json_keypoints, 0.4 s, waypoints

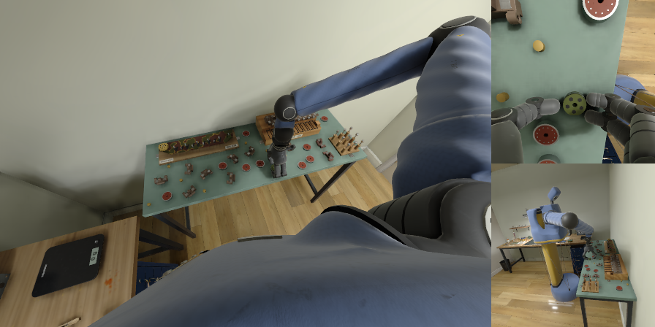R 506 -284 805, 0 0 -100, -100 0 0, 40, tips 0 -32 159, 15 30 160, -15 30 160. Base. Head -16 57. Camera 123 -26 1533, 52 -15 -84, -27 -96 0
{"arm": {"points": [506.8, -283.9, 925.0, 536.3, -284.4, 805.0, 476.6, -284.2, 805.1], "thumb": [0.0, -32.3, 158.8], "index": [15.2, 29.8, 159.7], "middle": [-15.2, 30.0, 160.0]}, "base": [0.0, 0.0, 0.000], "head": [-0.278, 0.994]}

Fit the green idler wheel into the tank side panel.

{"arm": {"points": [506.0, -284.7, 916.8, 530.8, -285.0, 796.8, 481.2, -284.9, 796.8], "thumb": [0.0, -26.2, 158.8], "index": [15.2, 25.8, 160.4], "middle": [-15.2, 26.0, 160.4]}}
